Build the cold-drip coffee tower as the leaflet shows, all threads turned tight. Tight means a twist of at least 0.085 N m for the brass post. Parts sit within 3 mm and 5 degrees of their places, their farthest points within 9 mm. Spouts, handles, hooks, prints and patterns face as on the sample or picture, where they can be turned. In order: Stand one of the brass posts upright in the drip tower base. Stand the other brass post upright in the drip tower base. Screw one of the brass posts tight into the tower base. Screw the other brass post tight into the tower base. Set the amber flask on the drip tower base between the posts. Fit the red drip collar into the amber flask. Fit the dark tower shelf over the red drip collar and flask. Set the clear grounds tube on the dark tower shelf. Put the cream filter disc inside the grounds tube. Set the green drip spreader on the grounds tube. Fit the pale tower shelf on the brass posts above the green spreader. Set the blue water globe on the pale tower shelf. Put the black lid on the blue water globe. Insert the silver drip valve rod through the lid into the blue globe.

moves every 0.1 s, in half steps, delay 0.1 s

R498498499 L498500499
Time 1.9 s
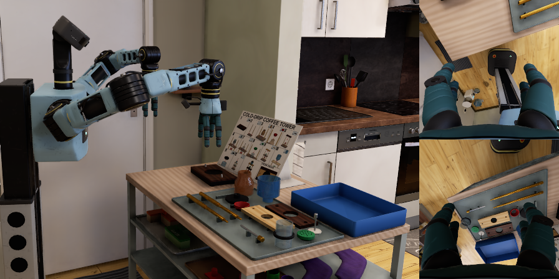C514 R503592637500600500483500599112t519434631i519566631m481566631r481434631e446549587 L444588736500600500517500402112t519566631i519434631m481434631r481566631e392547791

B504498500
B513494500
B526488500
B537482499
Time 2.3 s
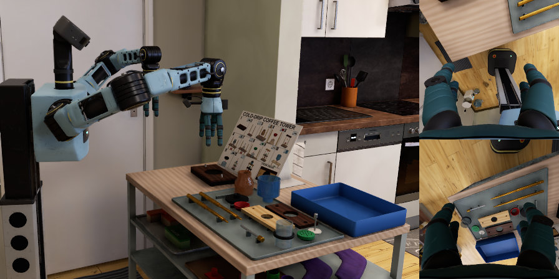C514 R505591637500600499483501599112t519434631i519566631m481566631r481434631e449549586 L446588736500600500517500402112t519566631i519434631m481434631r481566631e395547790

B545478499
B547477499
B544479500
B536483500
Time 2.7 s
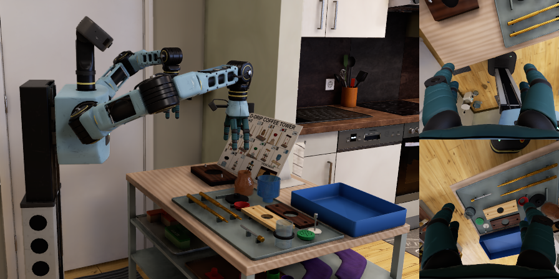C514 R527592630499600500483500599112t519434631i519566631m481566631r481434631e467549581 L469589729499600500517500401112t519566631i519434631m481434631r481566631e413547785

B524488500
B511495499
L489496503
hold
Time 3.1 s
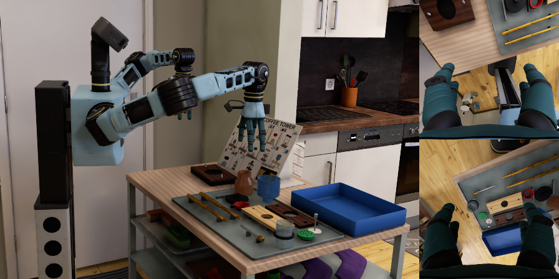C514 R536592627500600500483500599112t519434631i519566631m481566631r481434631e478548577 L477588726500600500517500401112t519566631i519434631m481434631r481566631e425547782

hold
hold
hold
R501502498
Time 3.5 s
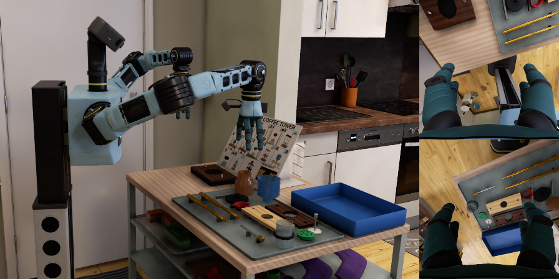C514 R535592628500600499484501599112t519434631i519566631m481566631r481434631e478549578 L476588727500600500517500401112t519566631i519434631m481434631r481566631e425547782

hold
hold
hold
hold
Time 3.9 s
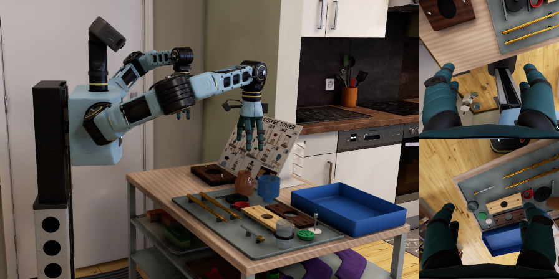C514 R535592627500600500484500599112t519434631i519566631m481566631r481434631e478549577 L476588727500600500517500401112t519566631i519434631m481434631r481566631e425547782

hold
L518512496500508500500t500489500i500511500m500511500r500489500
L537524493500518500500t500488500i500512500m500512500r500488500
L565542491500530500500t500489500i500511500m500511500r500489500
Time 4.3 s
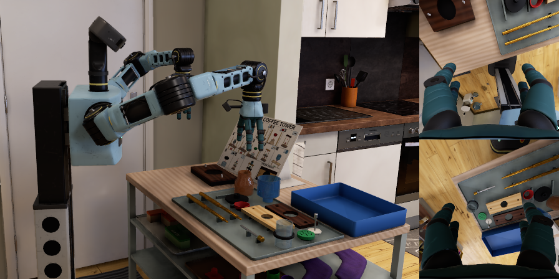C514 R535592628500600499484500599112t519434631i519566631m481566631r481434631e478549577 L478589727500600500515500401104t519560632i519439632m481439632r481561632e425547782

L584556488500540500500t500489500i500511500m500511500r500489500
L594568482501546498500t500489500i500511500m500511500r500489500
L596574476501548498500t500489500i500511500m500511500r500489500e575514460
L589578468501550498500t500489500i500510500m500510500r500489500e574516456
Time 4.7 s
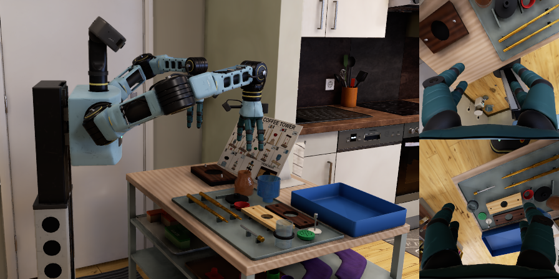C514 R535592628500600499484501599112t519434631i519566631m481566631r481434631e478549577 L492598725499600500493500400076t519545631i519453632m481453632r481547632e435548778

L581582460499550498500t500489500i500511500m500511500r500489500
L568586448499550498500t500489500i500511500m500511500r500489500
L557590437499550498500t500488500i500511500m500511500r500488500
L538592428499550498500t500488500i500512500m500512500r500488500
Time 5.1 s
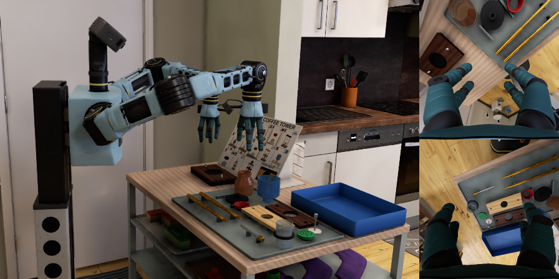C514 R535592627500600499484501599112t519434631i519566631m481566631r481434631e478549577 L505612718498600500465500406050t519532632i519465632m481465632r481535632e447552770

L522592419499550498500t500494499i500512499m500512499r500489499
L501588413499550498500t500496499i500506499m500506499r500494499
L487582409499550496500e545530448
L472578405499550498500t500492498i500509497m500509497r500490497e542528445
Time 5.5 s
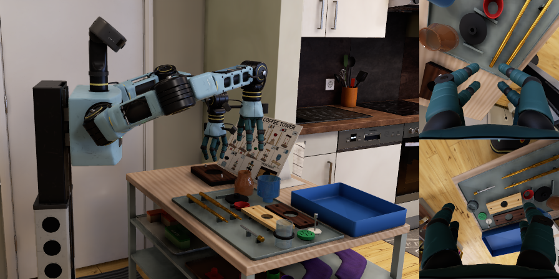C514 R535592627500600499484501599112t519434631i519566631m481566631r481434631e478549577 L509627705499600501440500420030t519523631i519476631m481476631r481524631e458558761

L463574407499550498500t500499500i500502500m500502500r500498500e537526446
L458566412498546499500t500494498i500512497m500512497r500489497
L457556422498540499500t500503501i500498501m500498501r500503501
L463544438498532499500
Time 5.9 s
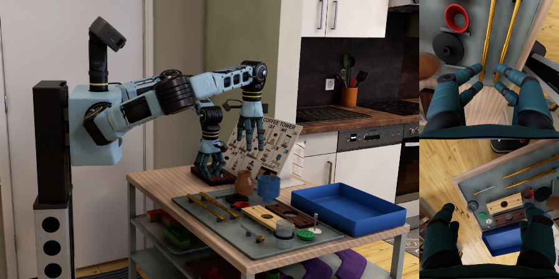C514 R535592627500600500484500599112t519434631i519566631m481566631r481434631e478549577 L504639690499600501421500439017t519517629i519484629m481484629r481516629e464562753

L471532455498524499500
L482518474i500497501
L491508487
hold
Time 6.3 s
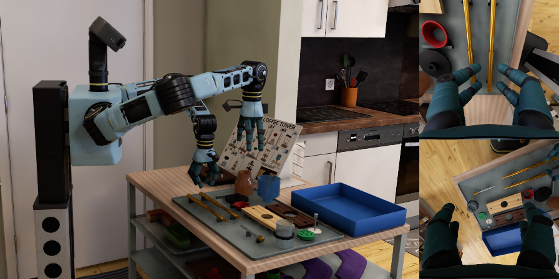C514 R535592627500600500484500599112t519434631i519566631m481566631r481434631e478549577 L500644682500600500413500450026t519521631i519479631m481479631r481521631e467565747

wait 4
L497498503
L495498503
hold
hold
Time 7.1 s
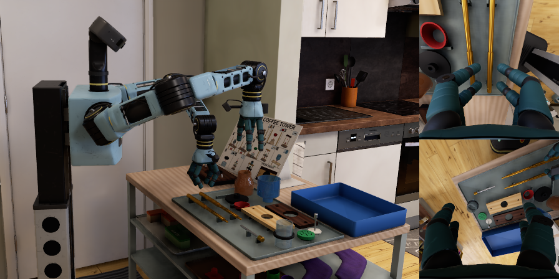C514 R535592627500600500484500599112t519434631i519566631m481566631r481434631e478549577 L500644682500600500413500450026t519521631i519478631m481479631r481522631e467565747

hold
L495516503501502498500
L493536504501504498500
L493556504
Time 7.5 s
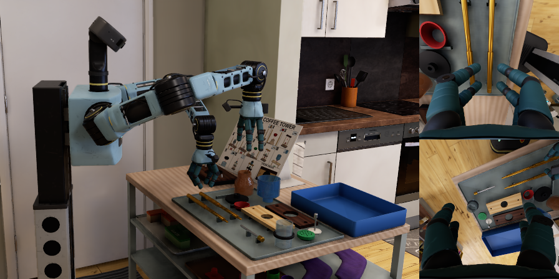C514 R535592627500600500484500599112t519434631i519566631m481566631r481434631e478549577 L499646682500600500413500451026t519521631i519478631m481479631r481522631e467565747

L495566503
L496570501
L498568501
L498558501
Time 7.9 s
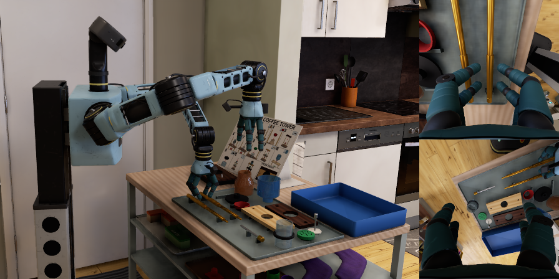C514 R535592627500600500484500599112t519434631i519566631m481566631r481434631e478549577 L499657682500600500413500452026t519521631i519478631m481479631r481522631e468570746

L498546501
L498528501
hold
hold
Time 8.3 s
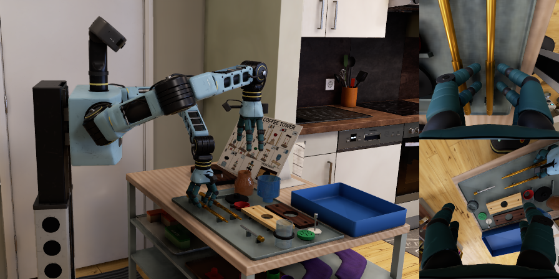C514 R535592627500600500484500599112t519434631i519566631m481566631r481434631e478549577 L499664682500600500412500452026t519521631i519478631m481479631r481522631e469575744

hold
hold
Lt500496500i500505500m500504500r500496500
L498500501500502500500
Lt500496500i500505500
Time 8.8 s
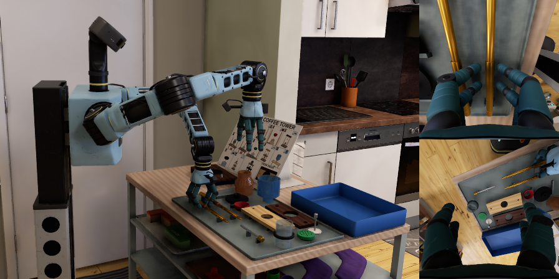C514 R535592627500600500484500599112t519434631i519566631m481566631r481434631e478549577 L499664682500600500412500452022t519519631i519480631m481480631r481520631e469575744

Lt500496500i500505500m500504500r500496500
Lt500496500i500505500m500504500r500496500
Lt500496500i500505500m500504500
Lt500501500i500500499m500504500r500496500
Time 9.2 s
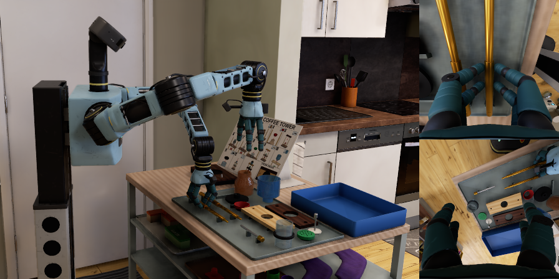C514 R535592627500600500484500599112t519434631i519566631m481566631r481434631e478549577 L499664682500600500412500452013t519515631i519485631m481485631r481516631e469575744

Li500500499m500501500r500501500
Lt500493498i500511496m500508497r500492497
Lt500486495i500520492m500517492r500482492
Lt500482492i500526487m500524487r500475487
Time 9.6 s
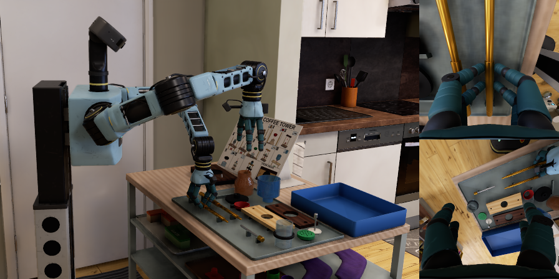C514 R535592627500600500484500599112t519434631i519566631m481566631r481434631e478549577 L499664682500600500412500452011t519514631i519487631m481487630r481515631e469575744

L498494499m500523488r500476488
L498476501
L499452502498498499500t500485493
L499428512493494496500
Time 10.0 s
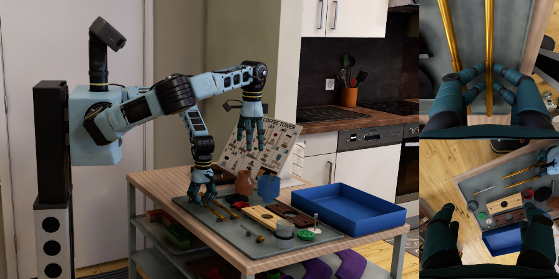C514 R535592627500600500484500599112t519434631i519566631m481566631r481434631e478549577 L499663682500600500412500452010t519513630i519487631m481487630r481513630e469575745

L501412525486490492500e475454553
L506400547475484485500e450446594
L509392567465478478500
L511388582458472472500
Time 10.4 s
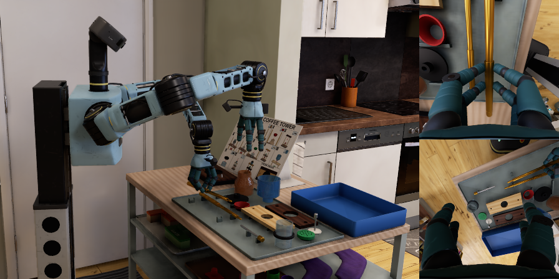C514 R535592627500600500484500599112t519434631i519566631m481566631r481434631e478548577 L500648687506599491415501447010t519513630i519487631m481487630r481513630e465568753

L511388588457470468500
L514394595456468463500
L516402602457466461500
L517420612458466457500
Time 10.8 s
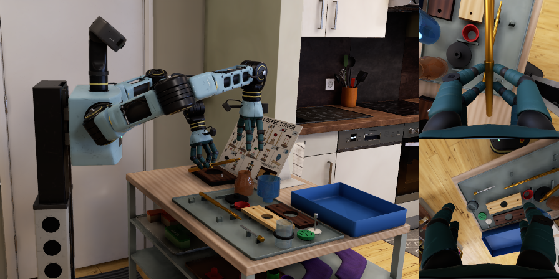C514 R535592628500600500484500599112t519434631i519566631m481566631r481434631e478549577 L503630701528591470426501433010t519513630i519487631m481487630r481513630e447564776

L519436621458466455500
L521458630463466455500
L523474635465466453500
L525488637468468452500
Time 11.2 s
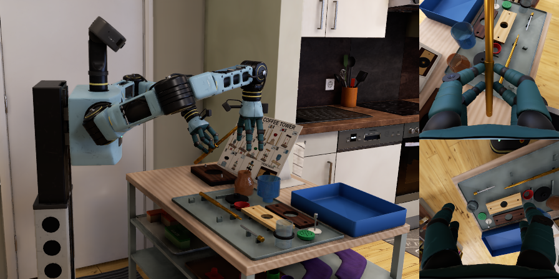C514 R535592628500600500484500599112t519434631i519566631m481566631r481434631e478549577 L507619721556572458440500420010t519513630i519487631m481487630r481513630e420571790

L525498637472468451500
L525502637474468450500
L525506637476466450500
L525514631477468448500
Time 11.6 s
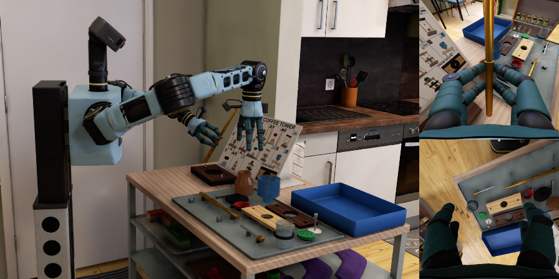C514 R535592628500600500484500599112t519434631i519566631m481566631r481434631e478549577 L512618743580545461456500410010t519513630i519487631m481487630r481513630e399579792

L523522622479468447500i500526486r500478489
L518536600485470448500
L513544580488472453500
L507548552493476465500
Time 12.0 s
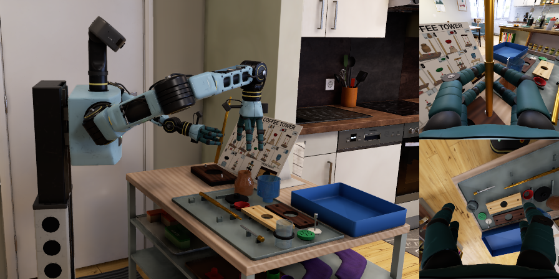C514 R535592628500600499484500599112t519434631i519566631m481566631r481434631e478549577 L516622763595515472472500404009t519513630i519487631m481487630r481513630e395580792

L501542527495482474500
L500528508
hold
L499502496501498498500
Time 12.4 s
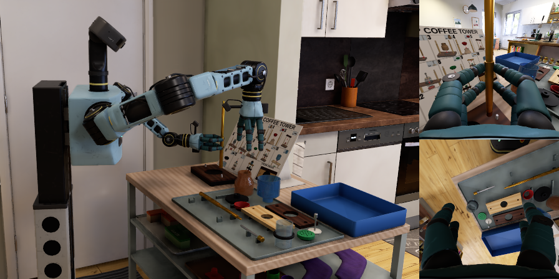C514 R535592628500600499484501599112t519434631i519566631m481566631r481434631e478549577 L517628768598500481481500402009t519513630i519487631m481487630r481513630e402582792

hold
hold
hold
L501504482
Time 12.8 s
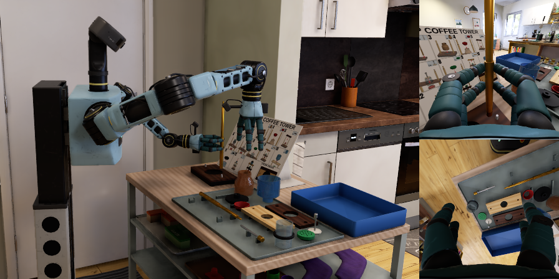C514 R535592628500600499484501599112t519434631i519566631m481566631r481434631e478549577 L517629768598500482482500402009t519513630i519487631m481487630r481513630e403582792

L503510468
L502518461
L501520467
L499514479
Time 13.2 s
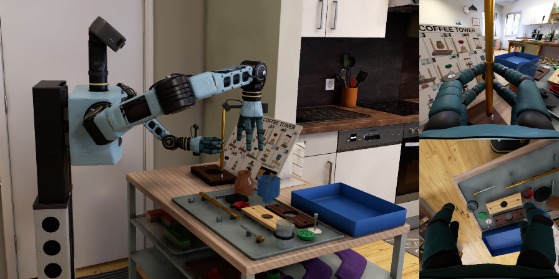C514 R535592628500600499484501599112t519434631i519566631m481566631r481434631e478549577 L518631764598500482482500402009t519513630i519487631m481487630r481513630e406583792

hold
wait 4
L499498498
L499496496501500498500
hold
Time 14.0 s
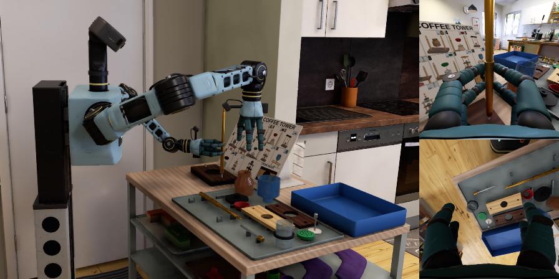C514 R535592628500600499484501599112t519434631i519566631m481566631r481434631e478549577 L518632762598500482482500402009t519513630i519487631m481487630r481513630e408583792

hold
L499498498
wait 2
L496500501
hold
